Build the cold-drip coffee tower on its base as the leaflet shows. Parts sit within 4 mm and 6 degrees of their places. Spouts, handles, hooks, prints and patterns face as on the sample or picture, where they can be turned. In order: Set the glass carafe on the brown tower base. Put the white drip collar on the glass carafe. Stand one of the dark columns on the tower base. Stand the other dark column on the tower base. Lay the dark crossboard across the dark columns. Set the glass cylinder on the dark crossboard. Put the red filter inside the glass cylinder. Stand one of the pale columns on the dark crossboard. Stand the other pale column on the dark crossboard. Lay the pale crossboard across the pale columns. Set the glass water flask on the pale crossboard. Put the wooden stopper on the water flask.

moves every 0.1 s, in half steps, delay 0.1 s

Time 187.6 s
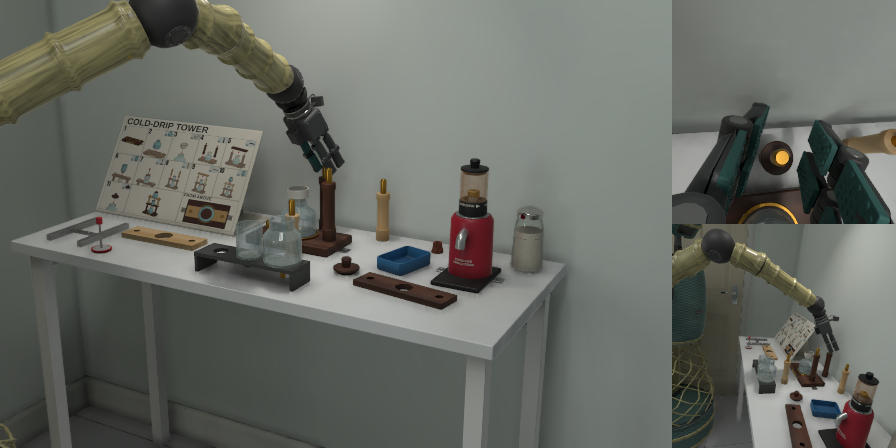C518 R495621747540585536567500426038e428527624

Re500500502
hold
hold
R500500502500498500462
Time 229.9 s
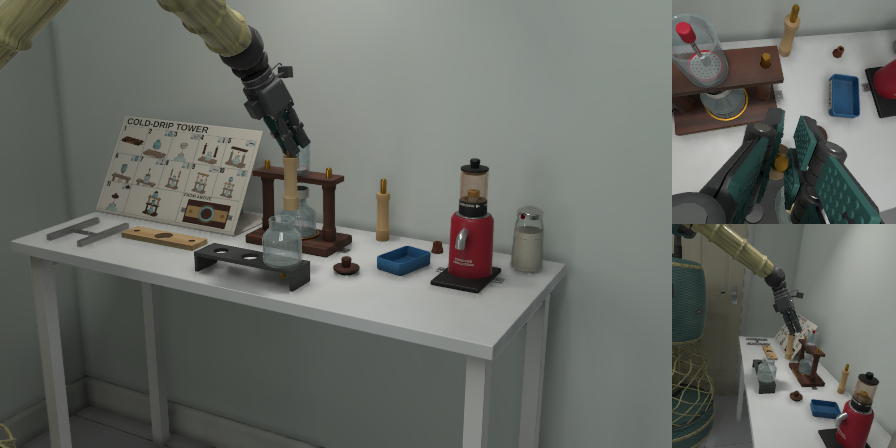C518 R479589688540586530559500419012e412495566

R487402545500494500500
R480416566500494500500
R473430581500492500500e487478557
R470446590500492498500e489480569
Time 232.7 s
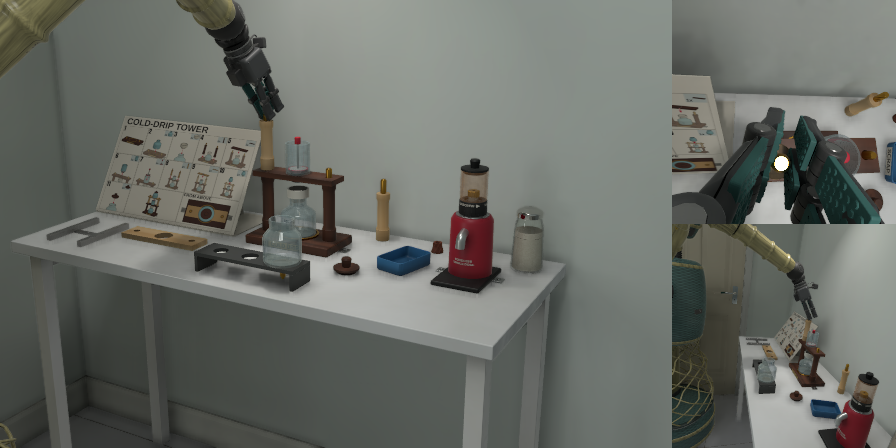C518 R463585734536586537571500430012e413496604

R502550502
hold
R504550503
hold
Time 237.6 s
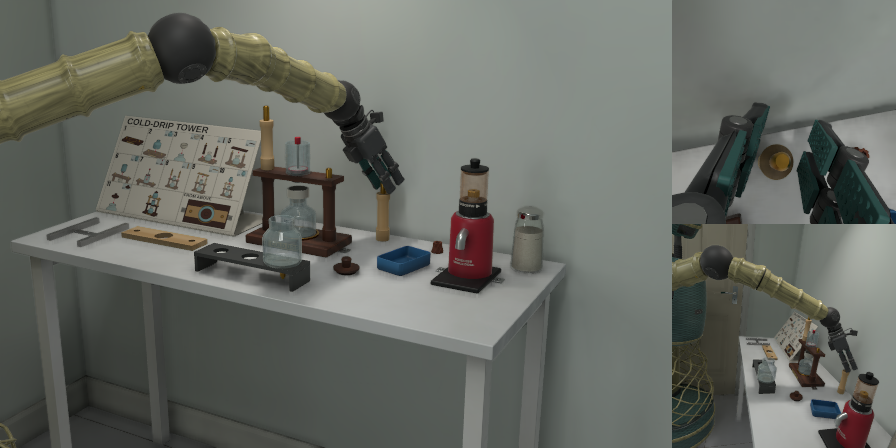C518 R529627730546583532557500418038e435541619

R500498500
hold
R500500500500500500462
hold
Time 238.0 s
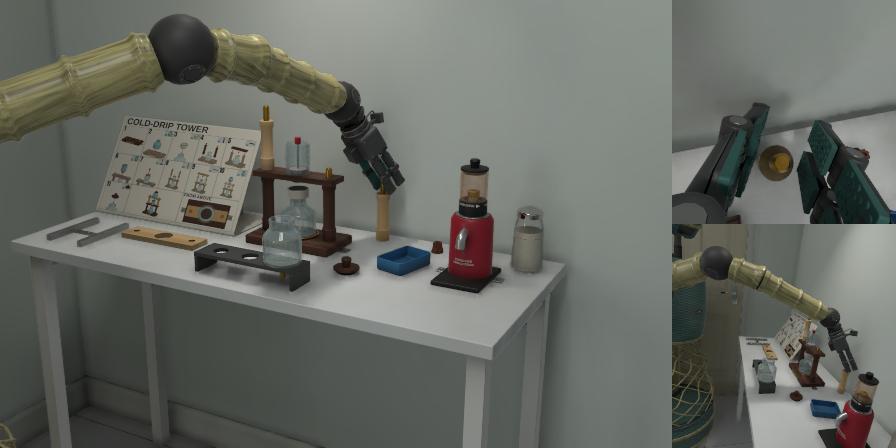C518 R529626730546583532557500418036e435541619

hold
hold
R500494500
R500476500
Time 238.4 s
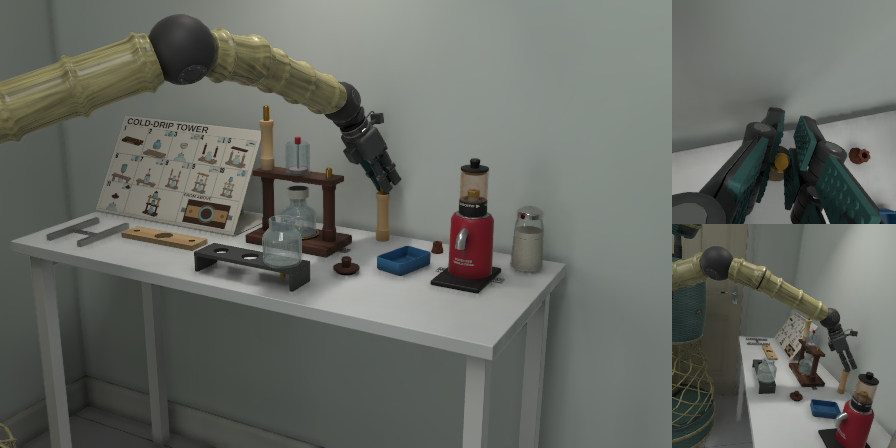C518 R529626730546583532557500418012e435541619

R498452500
R498426500e488464496
R496408499
R488398496
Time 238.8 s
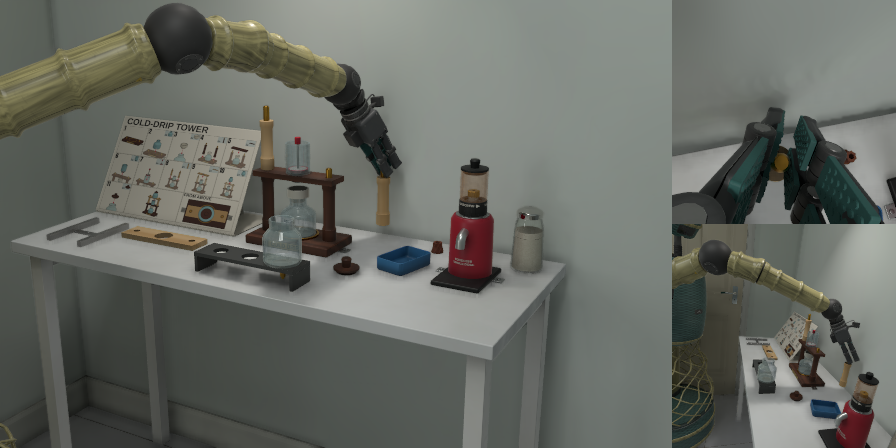C518 R529612730546583532557500418012e433534617

R481398491
R466404483
R449414474
R434426468498498500500
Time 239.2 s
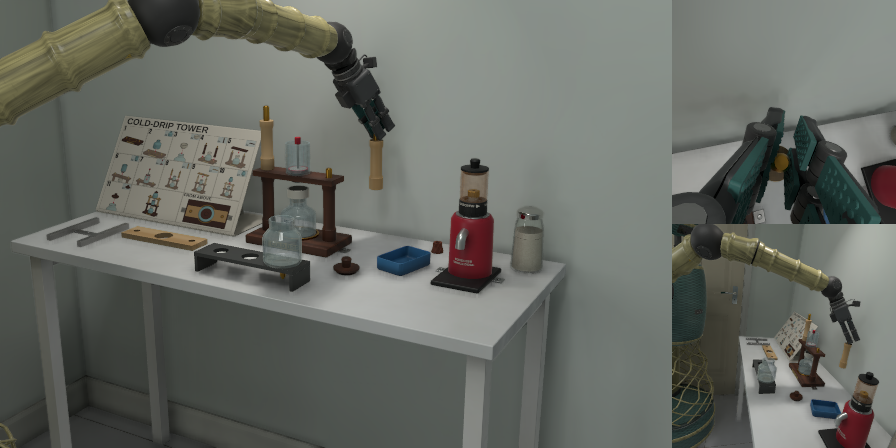C518 R522591727546583532557500418012e429520610

R427438462
R425448462e466434444
R429454465e466440448
R438464470e471454455
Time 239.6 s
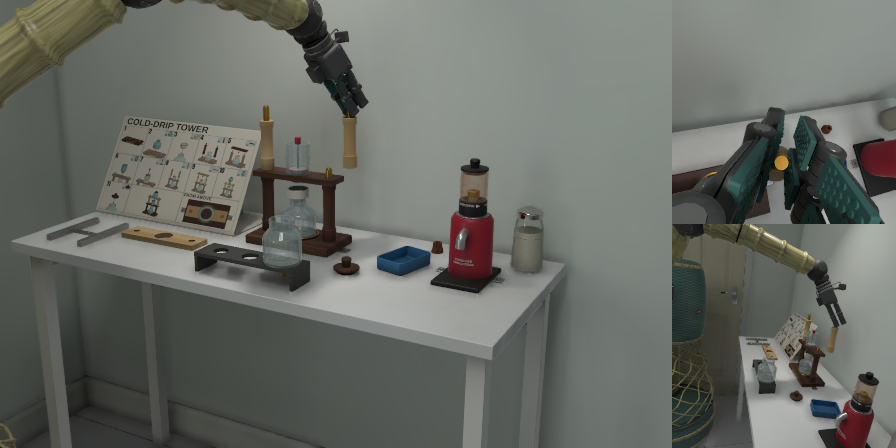C518 R506578718546582532558500418012e421505597

R449476474500498502500e477466464
R468498483
R485514494500500502500
R494514499
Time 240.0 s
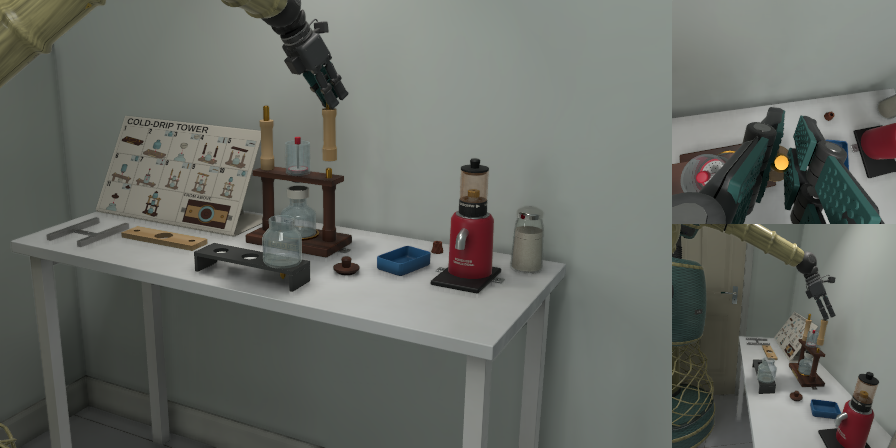C518 R498576714545583533558500419012e418500591

hold
hold
hold
R500508502
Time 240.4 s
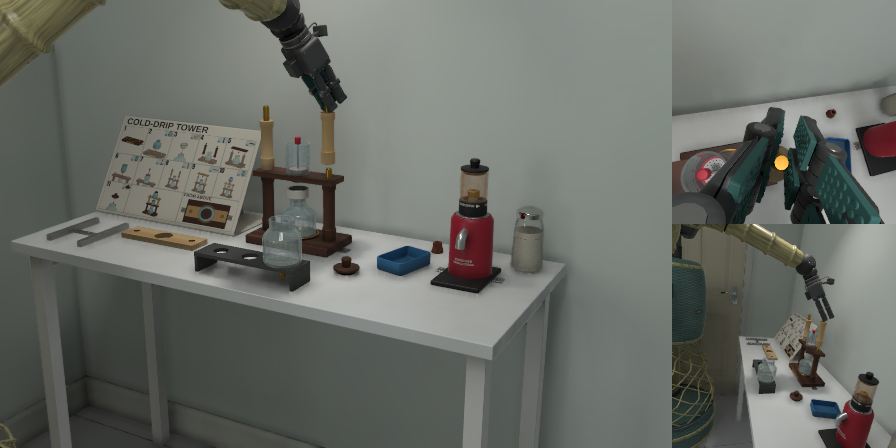C518 R498577714545583533558500418012e418500591

R500516502
R500520500
R500522500
R498526500
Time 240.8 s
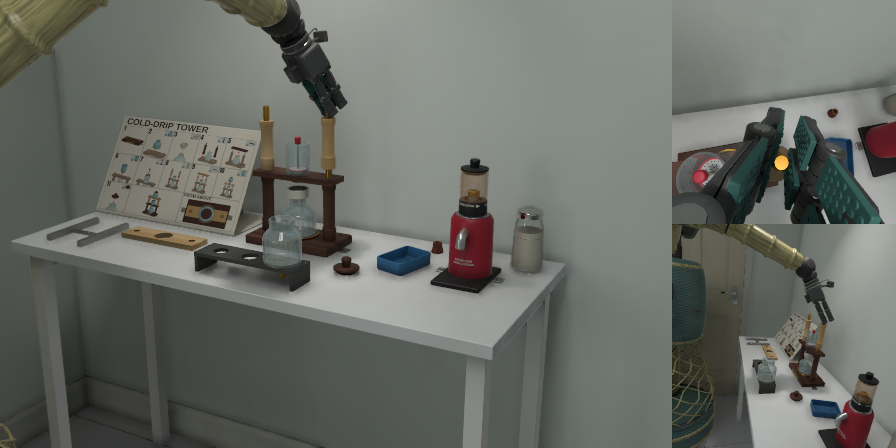C518 R498581714545583533558500419012e419501592

R498528500
R498532500500500500500
R500534500
R500536500
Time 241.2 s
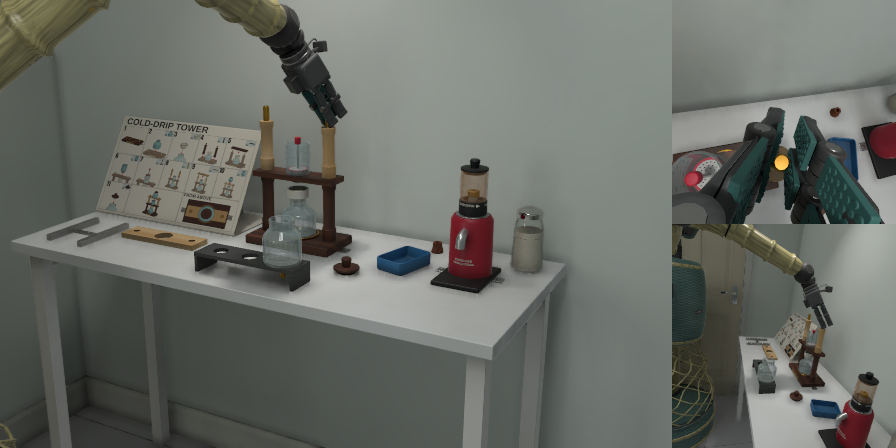C518 R498585714546582533558500418012e419502592

R500544502
R502546502
hold
R504546503
hold
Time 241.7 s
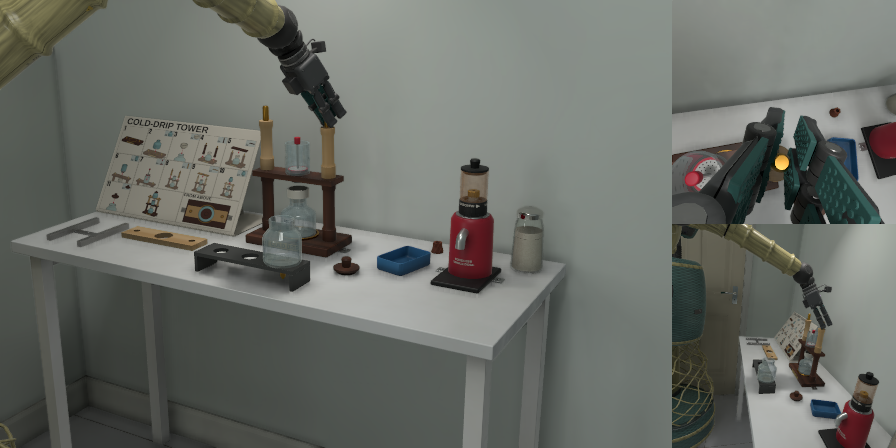C518 R498585714547582533558500418012e419502592

R504544503
R504532503
R504518503
R502508502
R502502502
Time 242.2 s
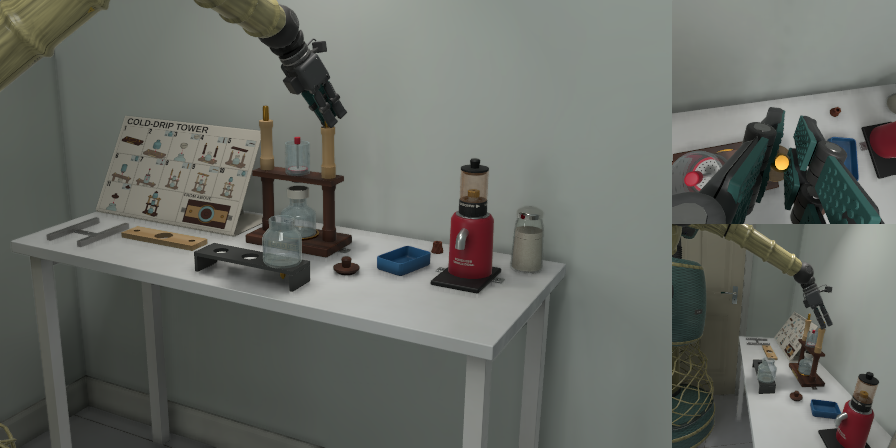C518 R498585714546582533558500418012e420502592

R500500502
R500500502500500500510
R498500502500500500506
hold
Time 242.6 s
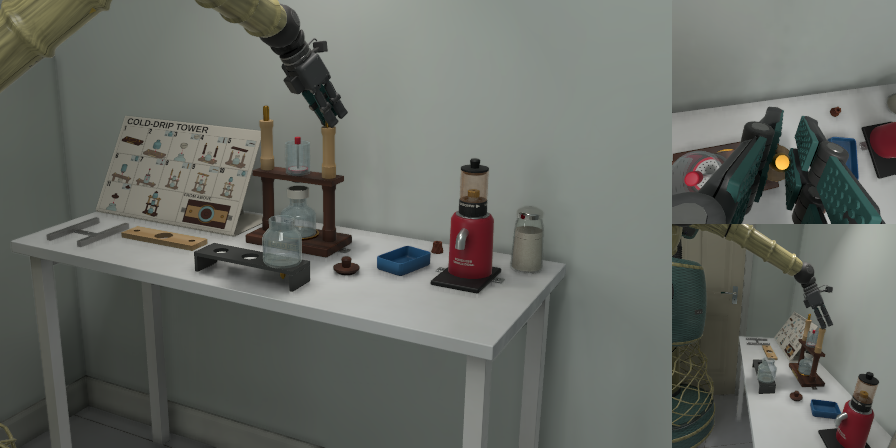C518 R498585714546583533558500418020e420502592

R500500500
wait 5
R500502500
hold
hold
R489480492
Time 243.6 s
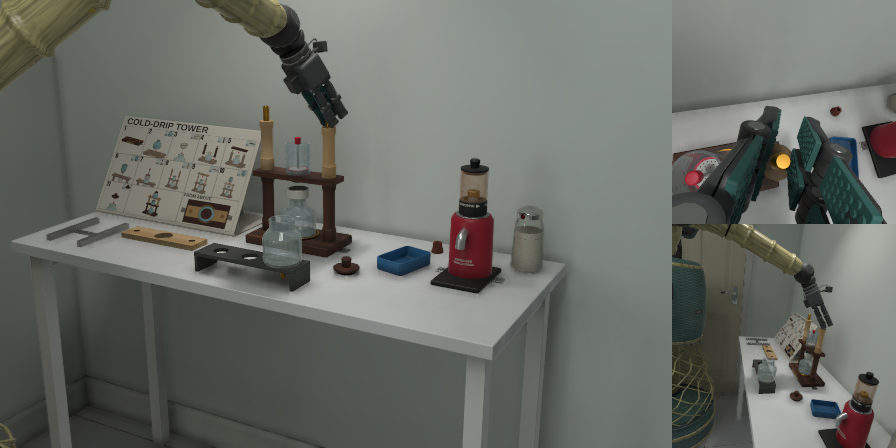C518 R498585714546583533558500418019e420502592

R474458484498498500540
R455440479496488499540
R440444483492478501540
R428474497490472500534
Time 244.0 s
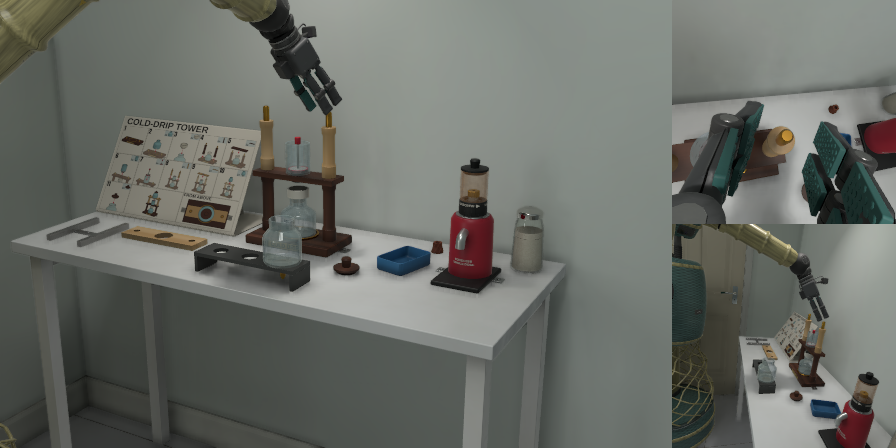C518 R489574710543584534565498424061e416497584

R417504515488468500500e492490487
R411520525486466500500
R411522527486464500500
R413526525488464500500
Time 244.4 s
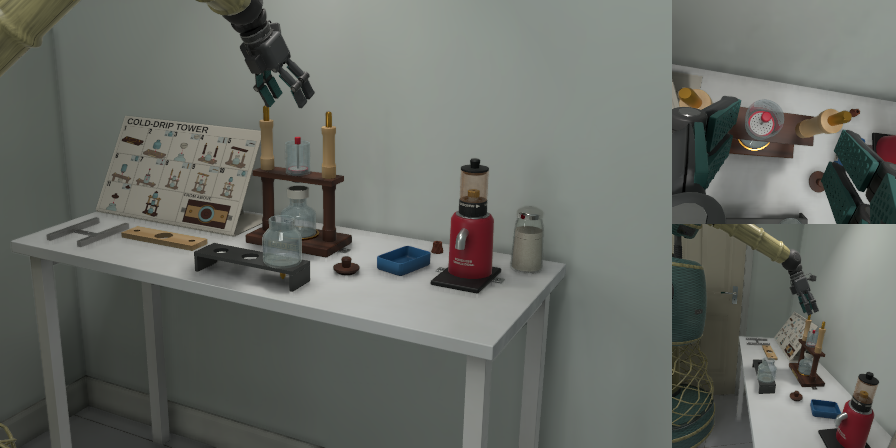C518 R470577714535587536582490443081e415496582

R415526523488466500500
R413526525488466500500
R411524525488466502500
R413524525488464502500
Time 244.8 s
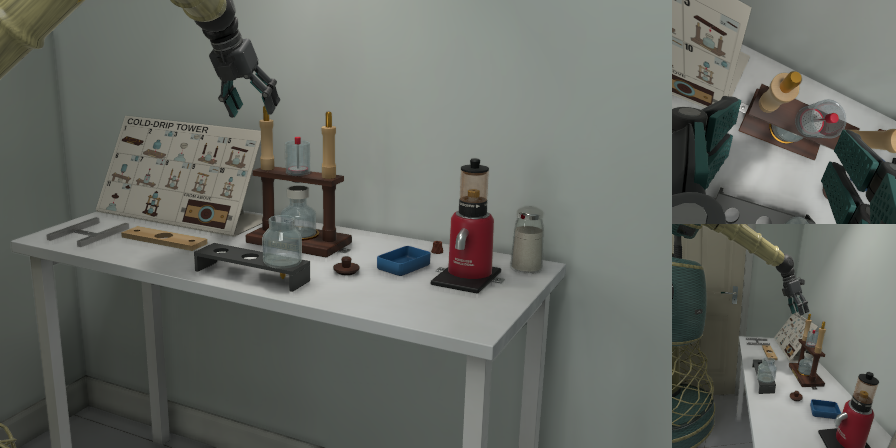C518 R451582719526590536594486468081e416497585

R413526523486464500500
R413524523486466500500
R413524525488466500500
R415526523488466500500
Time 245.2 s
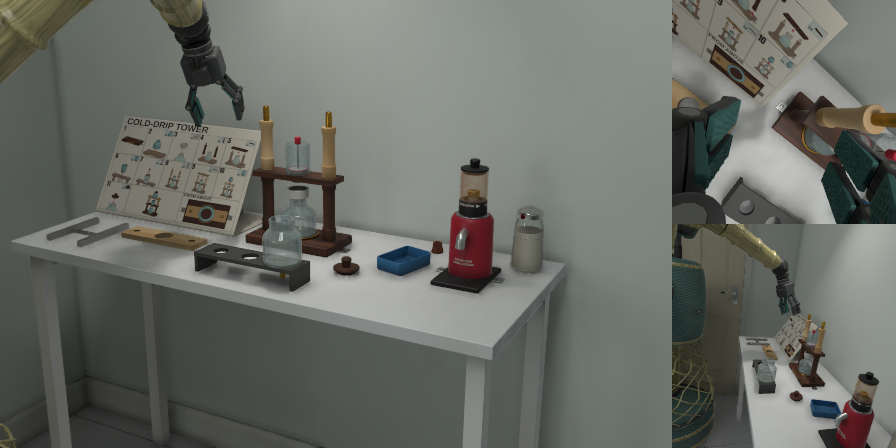C518 R431588724518593532598483495081e417498591

R415526523488466500500e500504538
R415528523488466502500e499506542
R415534523488466502500e503512547
R422542520488466500500e506516550
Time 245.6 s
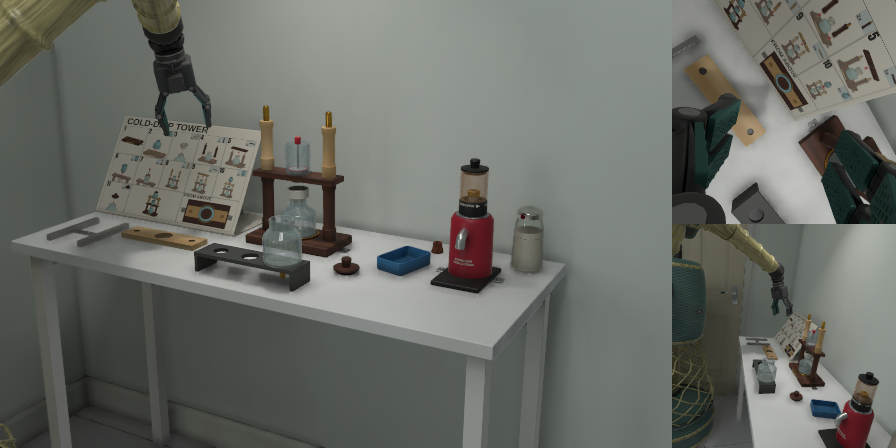C518 R412594729510596527596484523081e417500600

R424548521488466500500
R430556520488466500500
R434562518488466500500
R443570515488466500500
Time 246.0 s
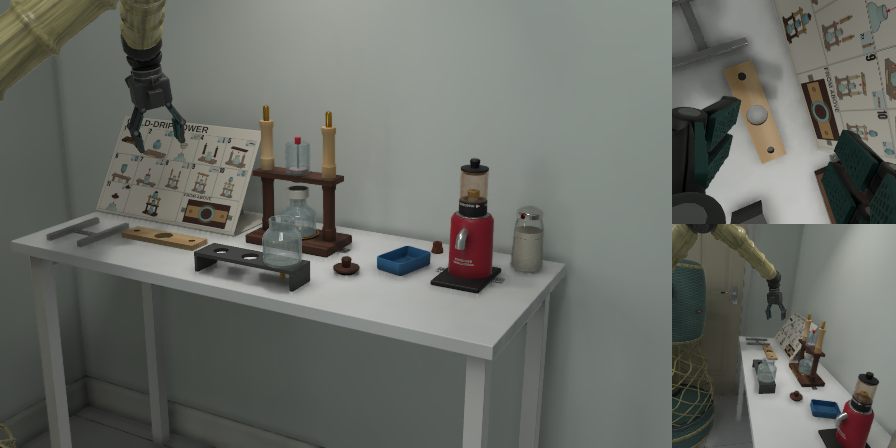C518 R397607733504598519586487549081e418505613

R449574512488466500500
R458580510488466500500
R466584509488466500500
R475586506488466500500
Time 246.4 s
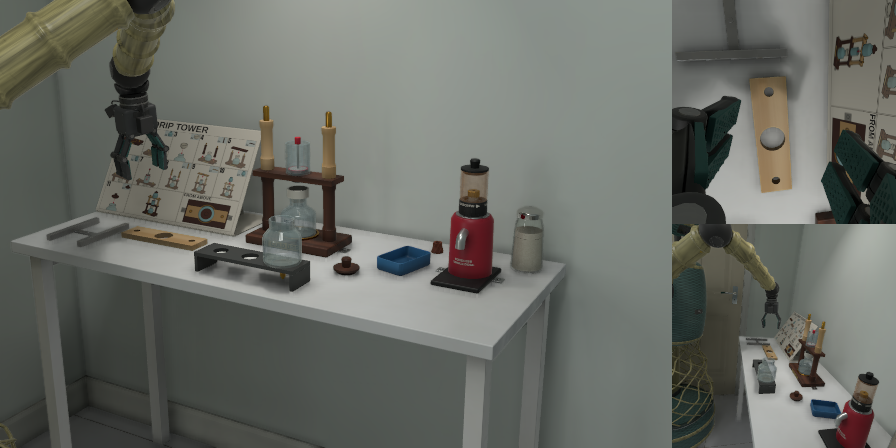C518 R387624736501599510570492571081e421515626

R481586505488468498500e506548554
R490576502490472498500e503542547
R494564501492476499500
R498548500494482501500
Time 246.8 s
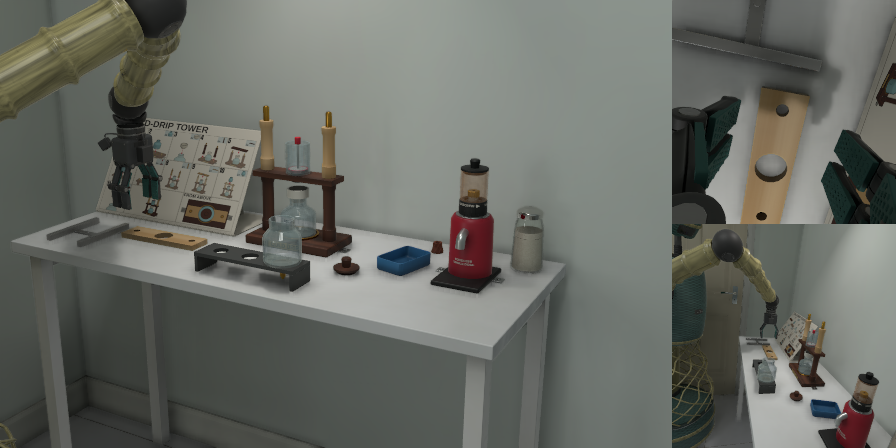C518 R384641736500600502552498585081e422525637

R500532500496488499500
R500514500498494500500
hold
hold
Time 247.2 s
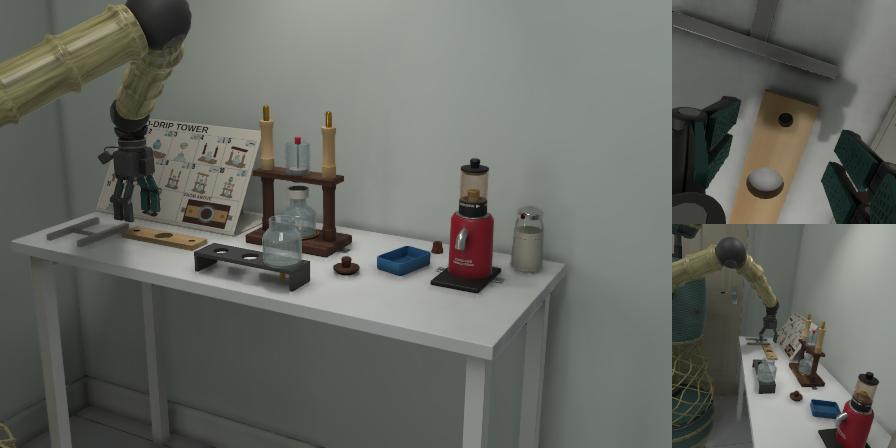C518 R384646736500600500547500588081e423529639

hold
R498520500
R498538502
R500544502
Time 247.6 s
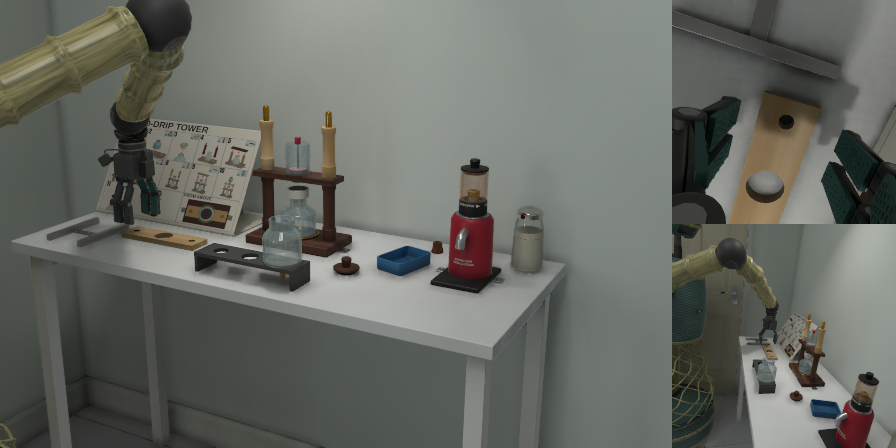C518 R384650736500600500547500588081e423531640

R500538502
R500528500
R500520498
R498510500
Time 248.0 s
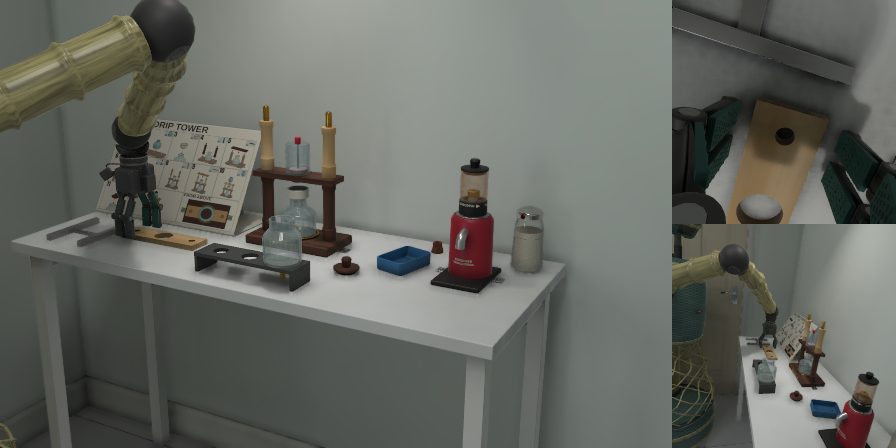C518 R384657736500600500548500588081e424535642

R498502500
hold
R500500500
R500500500500500500460
R500500500500500500460
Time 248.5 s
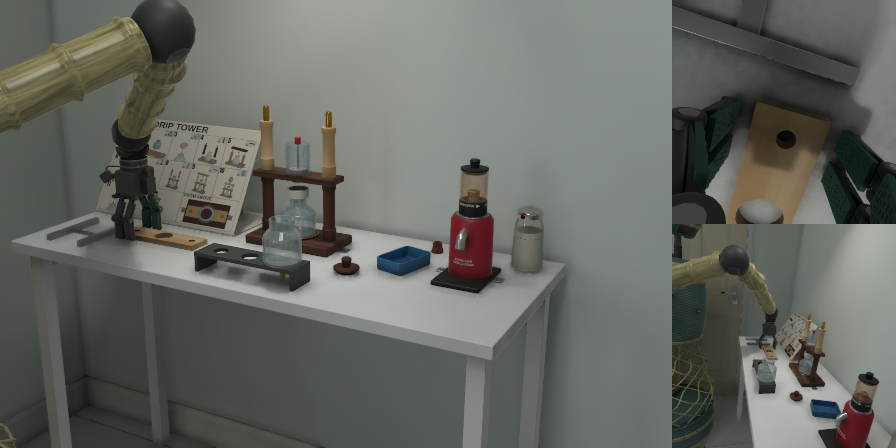C518 R384657736500600500548500588081e424535643

R500500500500500500460
R500500500500500500460
R500496502500500500490
R500476500500500500490
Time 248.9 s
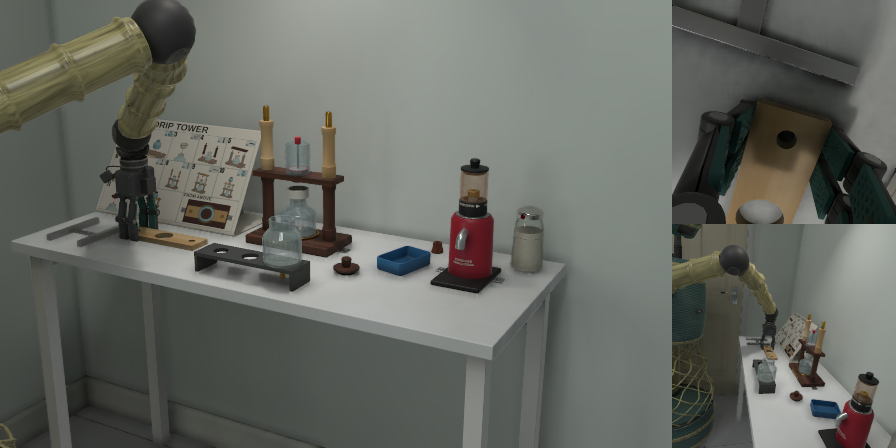C518 R384657736500600500548500588056e424535642

R500452498500500500490
R507426497
R515408496
R526400492e495448455
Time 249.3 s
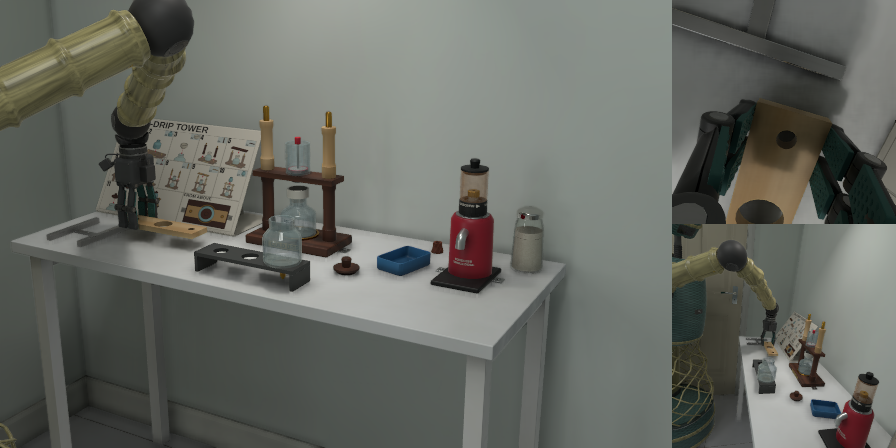C518 R385645736499600501548500588056e423527636

R539402486
R551408482
R562416479498502500500
R568422476
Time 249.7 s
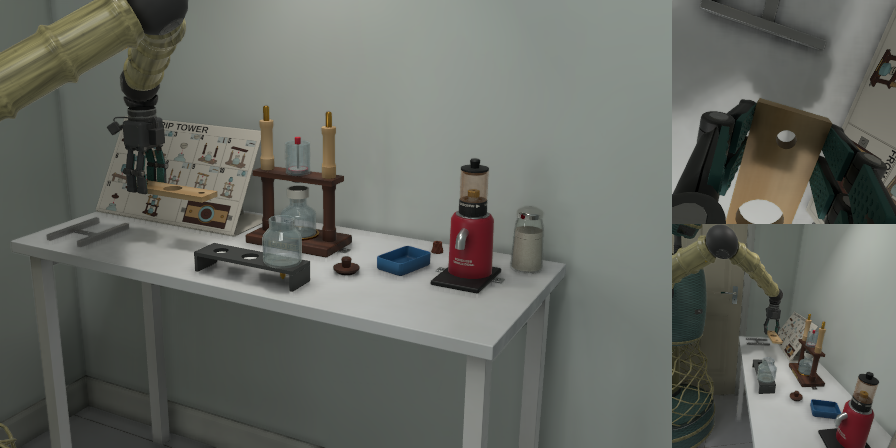C518 R395624733499600501548500588056e424519623

R573426475
R575428475
R577428475
R577428475
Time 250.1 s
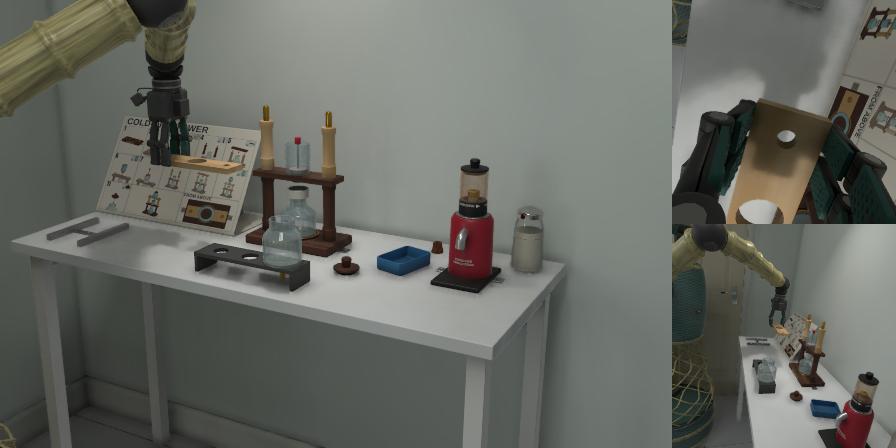C518 R411607727499600500548500588056e426516611

R577428475
R575430475
R575430475
R573428475500502498500
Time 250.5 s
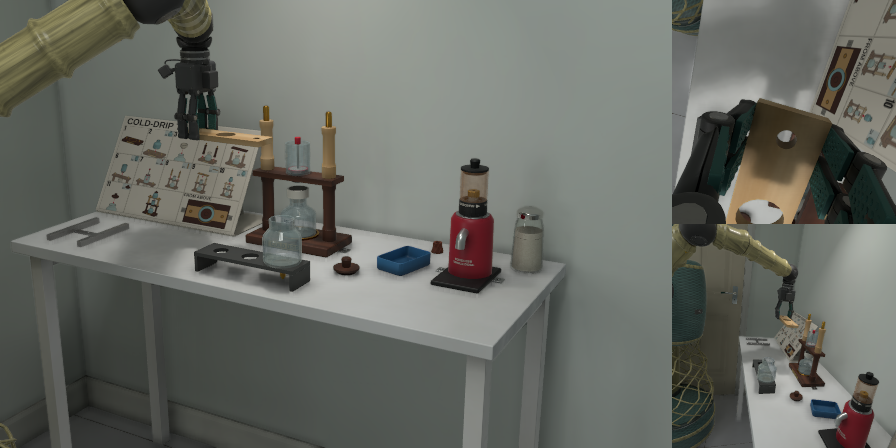C518 R429591722499600500548500588056e427514602

R573428475
R573432475
R568440480
R561464495
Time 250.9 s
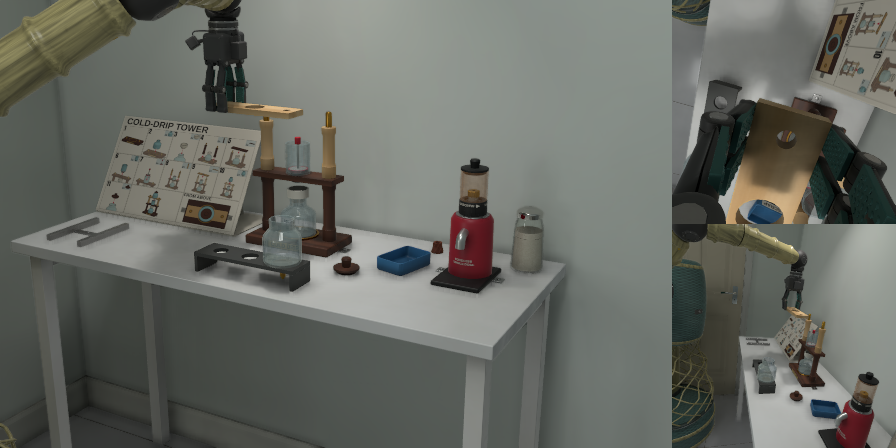C518 R445576716499600501549500587056e427512597

R553488512
R535508520
R517514519
R504510511
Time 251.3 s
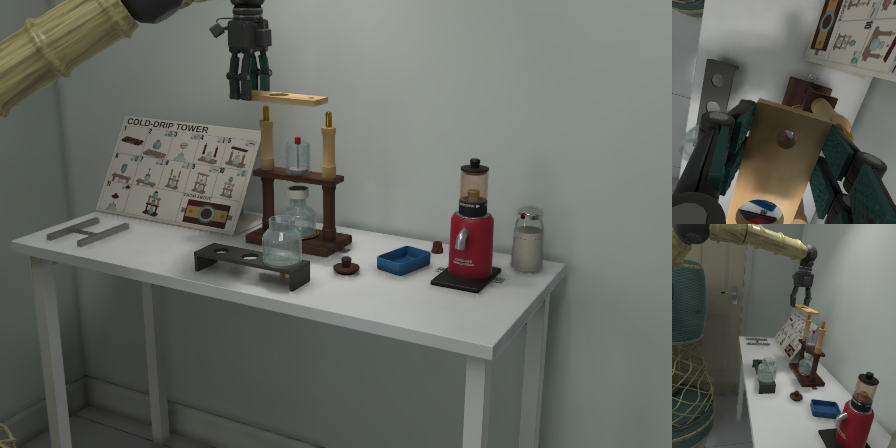C518 R455574718499600500549500587056e427515602

hold
hold
R500498500
R501500504e495494507
